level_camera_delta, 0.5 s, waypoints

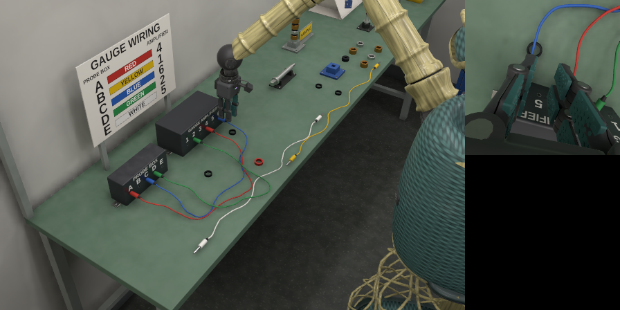R -21 1123 1531, -4 100 2, -51 0 -86, 25. Base. Camera 1226, 0 65 76, 100 0 0

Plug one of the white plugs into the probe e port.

R483479362512463527500 B500500500
